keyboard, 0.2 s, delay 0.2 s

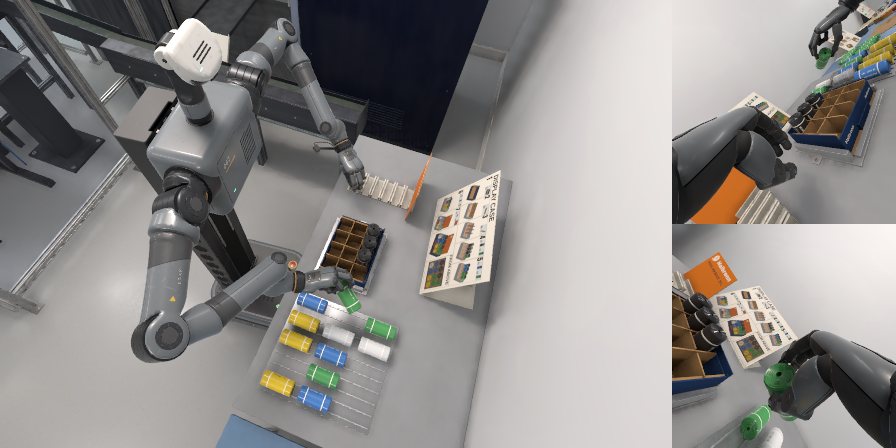R 35 1094 377, 60 79 -14, 79 -55 28, 40, tips 16 18 123, 26 75 124, 6 75 124, -13 42 57. L 87 1147 792, 22 91 -36, -46 42 78, 20, tips 17 -29 123, 25 -65 124, 6 -65 124, -13 -40 66. Base. Camera 1275, 2 88 48, 100 -2 0

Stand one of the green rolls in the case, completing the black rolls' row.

R> d3 r9 w9 i7 e5 l2 x14
